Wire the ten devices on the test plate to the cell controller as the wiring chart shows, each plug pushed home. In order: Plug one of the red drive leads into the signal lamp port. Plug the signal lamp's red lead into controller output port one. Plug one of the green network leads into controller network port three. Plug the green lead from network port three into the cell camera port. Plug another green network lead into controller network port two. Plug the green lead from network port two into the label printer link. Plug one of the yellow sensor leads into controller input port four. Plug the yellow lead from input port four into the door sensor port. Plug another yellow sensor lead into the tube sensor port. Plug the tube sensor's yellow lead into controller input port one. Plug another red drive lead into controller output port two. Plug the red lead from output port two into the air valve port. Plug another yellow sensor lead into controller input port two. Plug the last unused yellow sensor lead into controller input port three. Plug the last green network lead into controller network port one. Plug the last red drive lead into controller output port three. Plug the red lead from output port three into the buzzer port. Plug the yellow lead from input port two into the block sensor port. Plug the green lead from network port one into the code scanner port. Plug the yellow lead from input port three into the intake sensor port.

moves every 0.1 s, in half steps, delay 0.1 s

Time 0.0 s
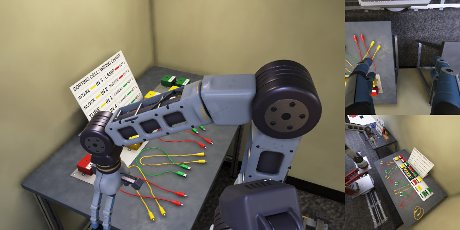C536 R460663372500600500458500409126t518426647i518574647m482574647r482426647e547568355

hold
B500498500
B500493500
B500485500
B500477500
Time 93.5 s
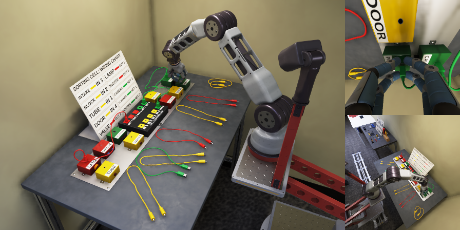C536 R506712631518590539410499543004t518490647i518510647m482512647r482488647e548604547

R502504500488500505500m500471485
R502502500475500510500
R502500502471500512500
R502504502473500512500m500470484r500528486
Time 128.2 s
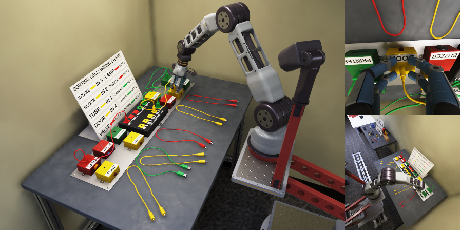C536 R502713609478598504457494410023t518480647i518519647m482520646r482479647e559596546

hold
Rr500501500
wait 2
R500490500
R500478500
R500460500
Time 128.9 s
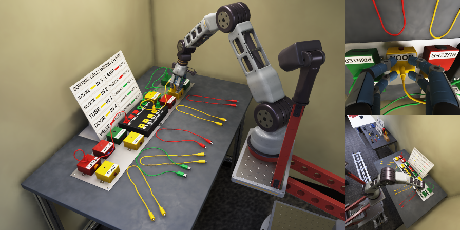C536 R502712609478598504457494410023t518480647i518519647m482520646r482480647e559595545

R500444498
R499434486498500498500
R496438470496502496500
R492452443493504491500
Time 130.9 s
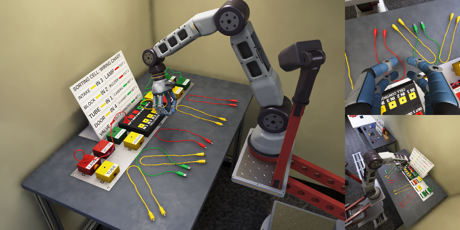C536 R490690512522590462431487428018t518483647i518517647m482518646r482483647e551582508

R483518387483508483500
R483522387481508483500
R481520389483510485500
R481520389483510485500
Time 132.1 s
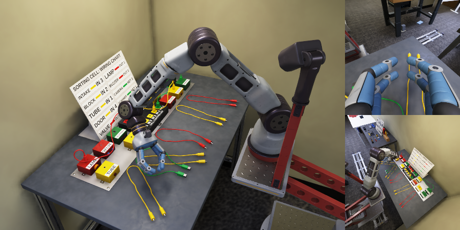C536 R480702436540558429415494447018t518483647i518517647m482518646r482483647e525600485

R485526393483510483500
R486532407485510487500
R487538425489508491500
R489540451492506493500
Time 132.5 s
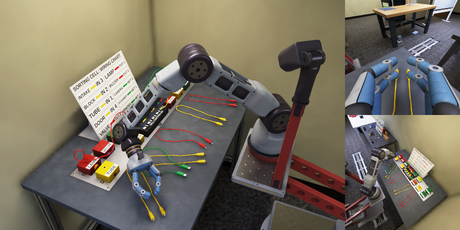C536 R477707414542546421412499453018t518483647i518517647m482518646r482483647e517610475

R494540476
R499532492498502500500
R500522498
R500510500
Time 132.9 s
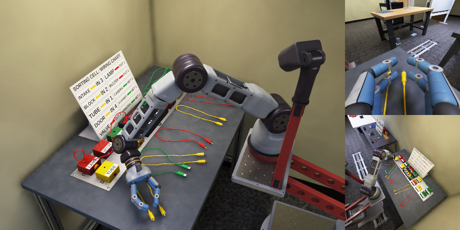C536 R476715409541542419411500454018t518483647i518517647m482518646r482483647e512618471

hold
hold
R498506500
R496514498
R496520498
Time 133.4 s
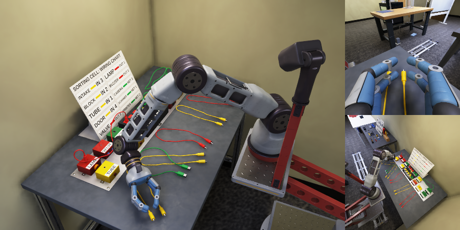C536 R476716409541543419411500455018t518483647i518517647m482518646r482483647e512619471

R498522498
R498524498
R500522500
R500516500
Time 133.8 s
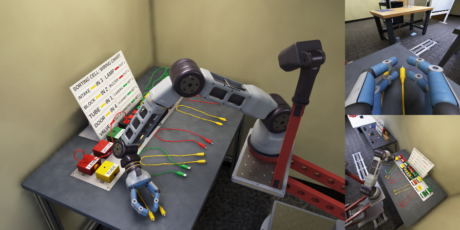C536 R475721408541543419411500455018t518483647i518517647m482518646r482483647e510623470

R500510500
R500506500
hold
Rt500502500i500498500m500499500r500502500
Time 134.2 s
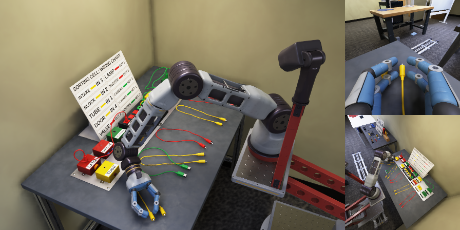C536 R475723408541543419411500455018t518483647i518517647m482518646r482483647e509624470

Rt500505500i500495500m500496500r500505500
Rt500505500
R500502500t500505500i500495500m500496500r500506500
Rt500505500i500495500m500496500r500506499
Rt500505500i500495500m500495500r500507499
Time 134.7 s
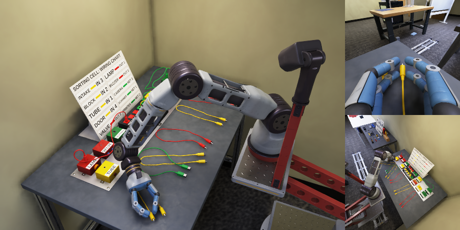C536 R475723409541542419411500455008t518489647i518512647m482514646r482486647e509624470

Rt500505500i500495500m500501500r500502499
Rt500505500i500494500m500501500
Rt500500499i500499499m500498499r500504498
Rt500498499i500501499r500504499
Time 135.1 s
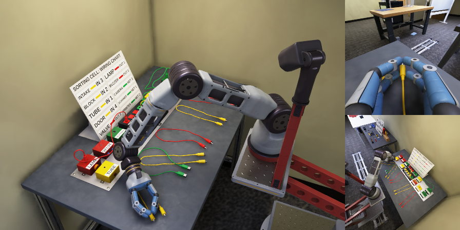C536 R475723408541542419411500455000t518494647i518508647m482514647r482486647e509624470

Rt500497499i500502499m500496499
Rt500497500i500503500m500496500
hold
R500496500m500495499
R500490500m500495499r500505499
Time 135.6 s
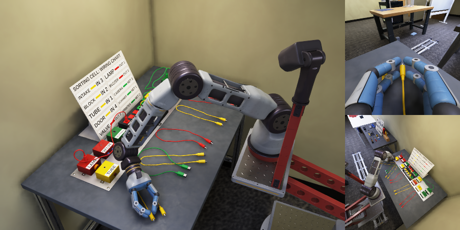C536 R475723409541543419411500455004t518490646i518510646m482514647r482487647e509624470

R500474498m500494499
R500462500r500506498
R500458500m500493498r500507498
R500466500
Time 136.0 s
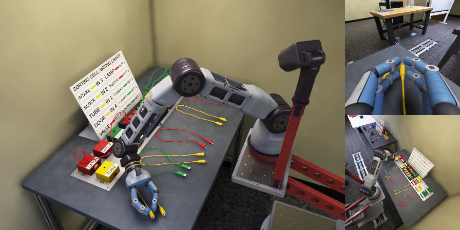C536 R475718408541543419411500455005t518490646i518511647m482513648r482486648e511621471

R500480500m500493497r500508497
Rm500492497
Rr500509497
Rm500491496r500509496
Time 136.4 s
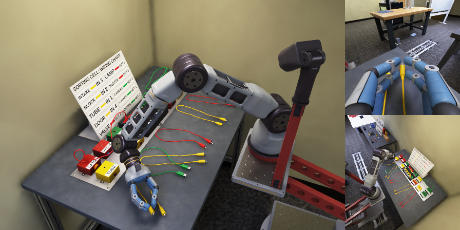C536 R475713408541543419411500455005t518490646i518511647m482513648r482487648e513618471

R500498500r500510496
R496492504504502502500
R489484507510502505500m500490496r500511496
R481470515520502507500
R474458522529502512500m500489496
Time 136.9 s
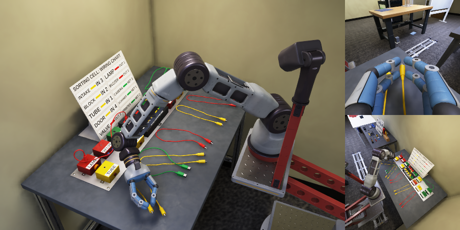C536 R474712409540546420411500455005t518490646i518511647m482513647r482487647e514615471

R468444528539504517500r500512495
R462440532545504519500m500489495
R460436533547504519500m500488495r500513495
R458438533547506519500
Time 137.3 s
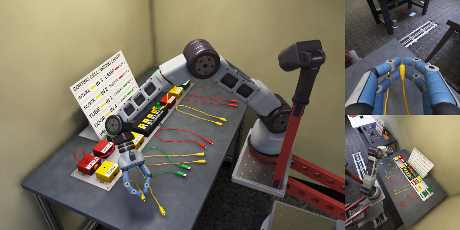C536 R467701416531570435409502458005t518490646i518511647m482513647r482487647e523604472

R458442535547506519500m500487495r500514494
R455450537547504519500
R451466541547504519500
R447480545547504521500m500486494r500515494
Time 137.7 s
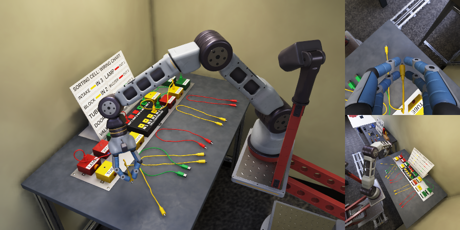C536 R458689425518591463407503463005t518490646i518511647m482513647r482487647e531597470

R443494550547506521500
R440504554547506519500
R438510554547504519500m500485494r500516493
R438514554547504519500
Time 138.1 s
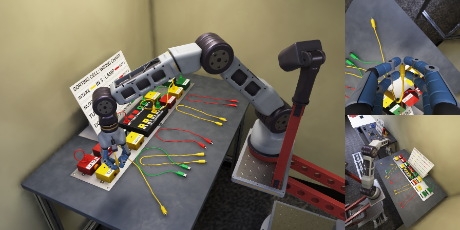C536 R445687436502600496405501467005t518490646i518511647m482512647r482487647e530598466

R442516554547504519500m500484494r500517493
R447522551543504517500
R455532541535504514500m500484493
R468544530525502510500m500483493r500518492
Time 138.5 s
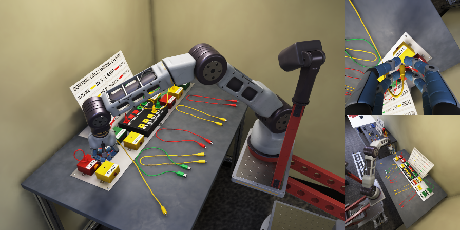C536 R432690449489595528404498471005t518490646i518511647m482513647r482488647e524606461

R483550517516500505500
R493550508
R500538502m500482492
R500524500r500519492
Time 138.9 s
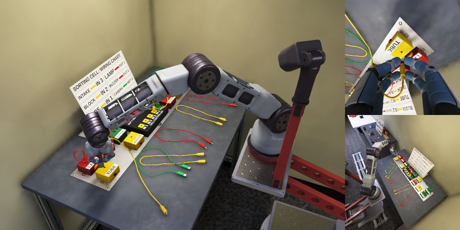C536 R427699454486590540404497472005t518490646i518511647m482512647r482488647e520612459

R502512500m500481492
R502506500
Rr500520491
Rm500481491
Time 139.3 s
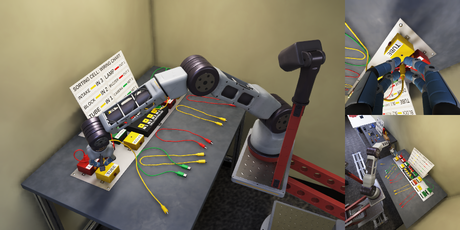C536 R427703454485590540404497471005t518490646i518511647m482512647r482488647e519613458

Rm500480491
R500502500
R500512500502500502500r500521490
R500524500504500502500m500479490
R500532500r500522490
R500534500502500500500
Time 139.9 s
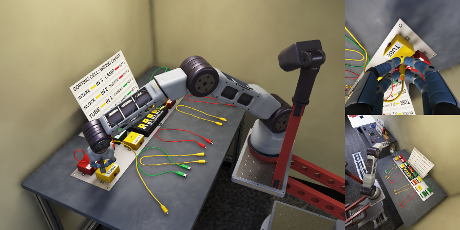C536 R427705454485590542404497471005t518490646i518511647m482512647r482488647e519614458

R500528500
R500520500m500478490r500522489
R500514500r500523489
R500510500m500478489
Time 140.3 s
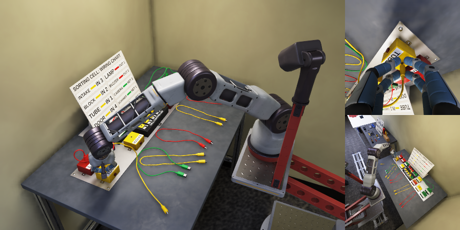C536 R427711454485589542404497471005t518490646i518511647m482512647r482488647e517617457

Rm500477489
Rr500523489
hold
Rm500476489r500524488
hold
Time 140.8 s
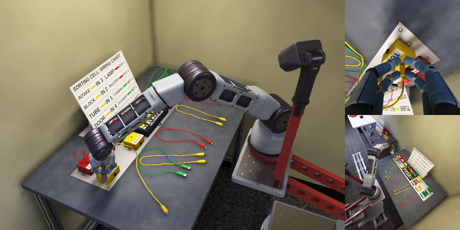C536 R427712454484589543404497471005t518490646i518511647m482512647r482488647e517617457

R500502502488500497500m500476488
R500500502476500492500
R500500504469500490500m500475488r500525488
R500502502467500490500
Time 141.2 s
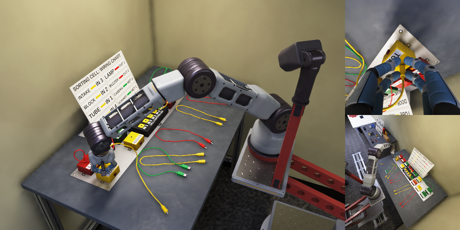C536 R427711454487594533404497472005t518490646i518511647m482512647r482488647e517616459

R500508502476500492500
R500514500
R502518500m500474487
R502518500r500526487
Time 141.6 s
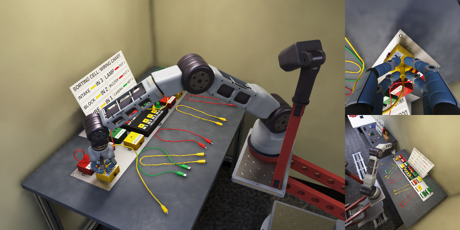C536 R427712453491597520404497472005t518490646i518511647m482512647r482488647e516615464

R500516502
R500518502498500498500
Rm500473487
hold
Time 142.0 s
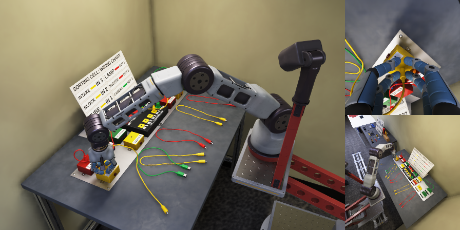C536 R427713453491597520404497472005t518490646i518511647m482512647r482489646e516615464

R502516502r500526488
hold
Rm500472486
R502508504
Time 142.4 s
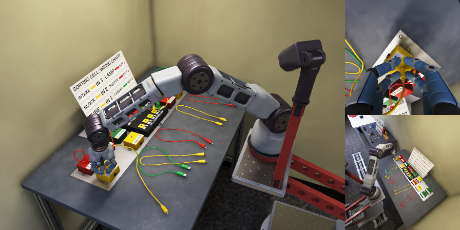C536 R427713453491597520404497472005t518490646i518511647m482512647r482489646e516615464

R500502506t500501500i500498500m500484494r500514495
R500500504t500504500i500495500m500495498r500504499
Rm500498499r500502499
R500504502498500500500t500504500i500495500m500498499r500501499
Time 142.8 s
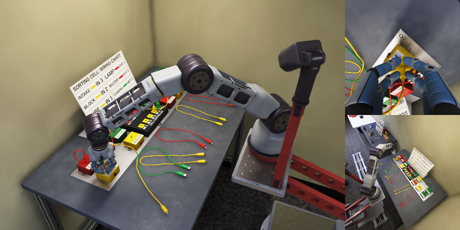C536 R427713454491598520404497472000t518492646i518508647m482513647r482487647e516615464

Rt500503500
Rt500499500i500501500m500500499r500500499
Rt500492500i500508500m500503500r500497500
Rt500488500i500512499m500506500r500494500
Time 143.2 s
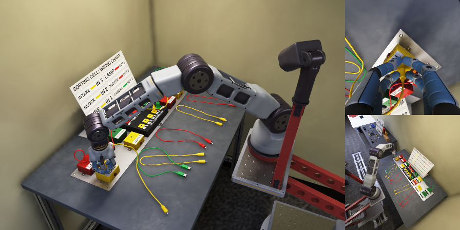C536 R427713454491598519404497472000t518492647i518507647m482514647r482486647e516615465

Rt500489500i500511499m500506500
Rm500504500
hold
hold
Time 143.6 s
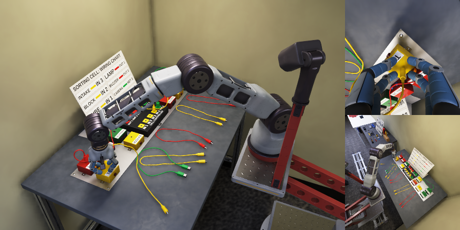C536 R427713454491598519404497472022t518480647i518519646m482520647r482480647e516615465

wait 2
R500494500
R500488500
R500482500
R500480500
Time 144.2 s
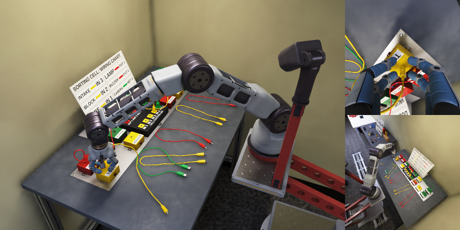C536 R427711454491598519404497472023t518480647i518519646m482520647r482480647e516614465

R500482500
R500488500
R500494500
hold
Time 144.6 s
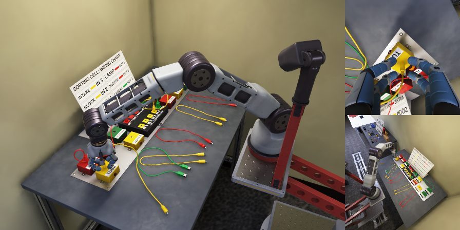C536 R427708454491598519404497472023t518480647i518519646m482520647r482480647e517613465

hold
Rt500504500i500497501m500496500r500504500
Rt500506500i500496501m500495500r500505500
Ri500495500m500495500r500505500
Rt500506500i500494500m500494500r500506500
Rt500506500i500494500m500494500r500506500
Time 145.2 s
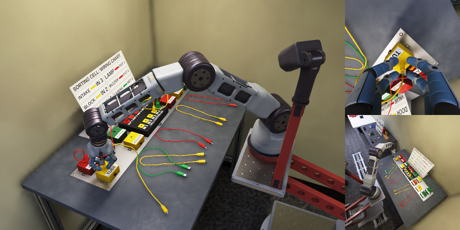C536 R427708454491598519404497472014t518485647i518516647m482516647r482484647e517613465

Rt500505500i500494500m500494500r500506500
Rt500506500i500494500m500494500r500506500
Rt500505500i500494500m500494500r500506500
Rt500498499i500501499m500500499r500500499
